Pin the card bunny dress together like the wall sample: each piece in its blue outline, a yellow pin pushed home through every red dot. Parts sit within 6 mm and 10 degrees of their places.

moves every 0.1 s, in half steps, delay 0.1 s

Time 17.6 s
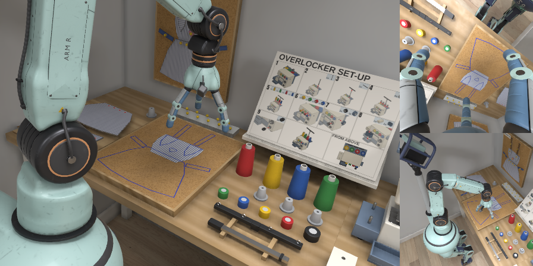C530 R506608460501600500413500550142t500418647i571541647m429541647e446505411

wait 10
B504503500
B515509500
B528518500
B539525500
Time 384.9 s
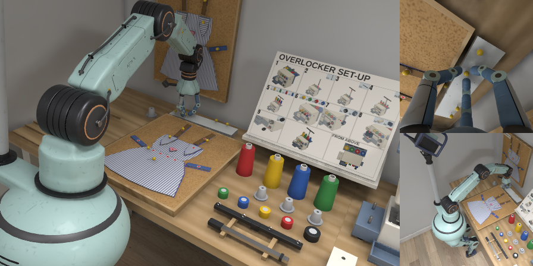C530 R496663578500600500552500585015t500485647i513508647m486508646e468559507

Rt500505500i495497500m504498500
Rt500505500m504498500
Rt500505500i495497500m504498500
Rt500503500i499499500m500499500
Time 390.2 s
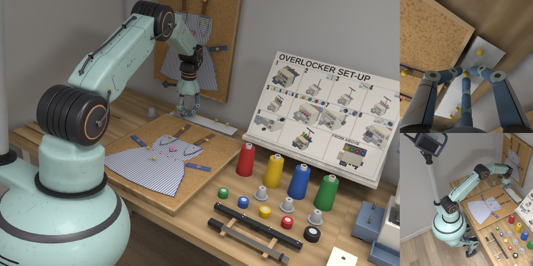C530 R496663578500600500552500585016t500484646i514508646m486508646e468559507

Ri496498500m504498500
Rt500504500i496498500m504498500
Rt500504500i496498500m504498500
Rt500500501i496497500m501500500
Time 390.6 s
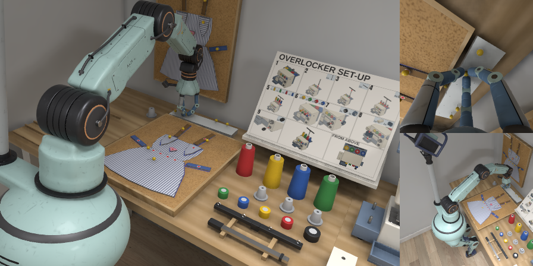C530 R496663578500600500552500585007t500488647i510506647m490506647e468559507

R498500499t500502499i497498498m504497498
Rt500505497i493496495m508495495
Rt500506496
hold
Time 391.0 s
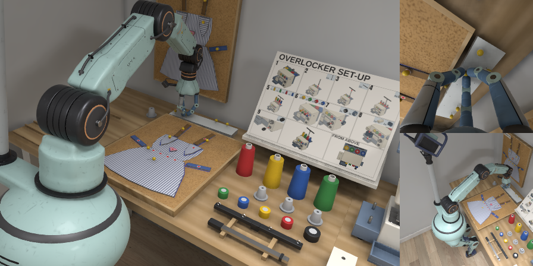C530 R496663578500600500552500585005t500489646i508505646m491505647e468559507

hold
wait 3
R500496500m508495495
R500492500t500506497
R500488500i493496496
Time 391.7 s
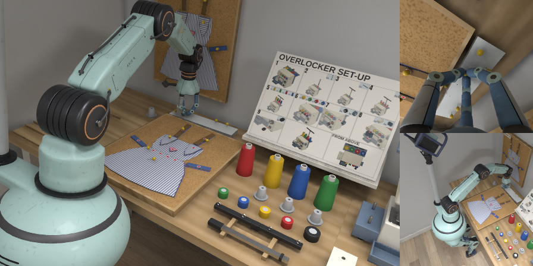C530 R496662578500600500552500585005t500489646i508505646m491505646e468558507

R500482500
R500476500
R500474500t500507497
R500482500m509494495
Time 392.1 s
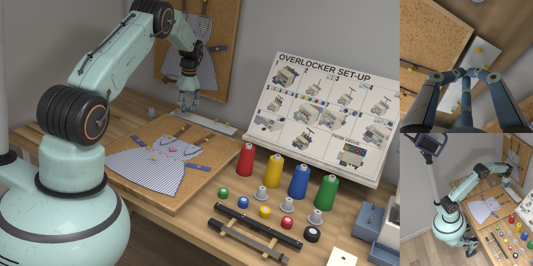C530 R496658578500600500552500585005t500489646i508504646m491505646e467556506

R500490500i492496496
hold
Ri492495495m509494494
hold
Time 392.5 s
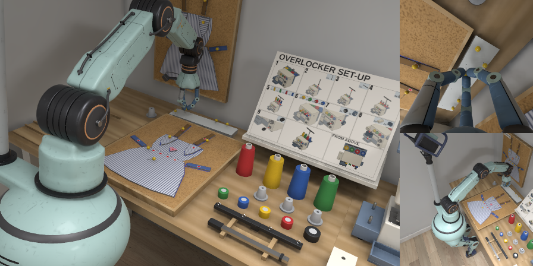C530 R496656578500600500552500585004t500489646i508505646m491505646e467555505

Rt500507496m510493494
hold
hold
R486490482
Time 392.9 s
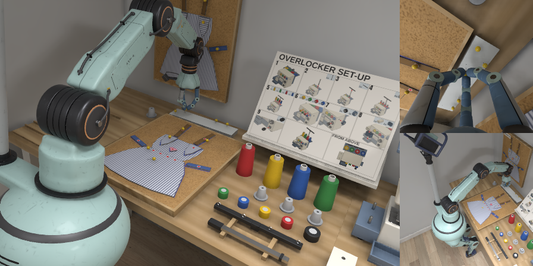C530 R496656578500600500552500585004t500489646i508504646m491505646e467555505

R472482461t500507497i493496496m509494495
R456484439
R445496420498500499500
R440500414
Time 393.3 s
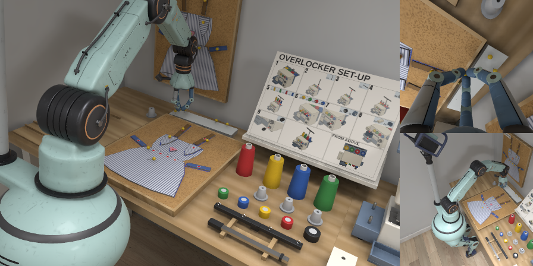C530 R488654566501600500552499585004t500489646i508504646m491505646e463542498

R439502415i494497497m508494495
R440502414497500500500
R439502412496500499500
R439502412
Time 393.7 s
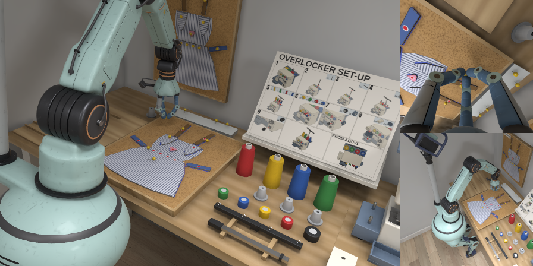C530 R474654547502600499552500585004t500489646i508504646m491505646e457529489

R439502412
R439500415497500500500
R444500419
R454502435497500500500
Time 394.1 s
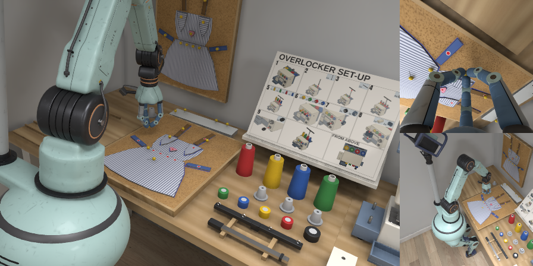C530 R461655528502600499552500585004t500489646i508504646m491505646e451521480

R467502454497500500500
R483502477
hold
R500500500
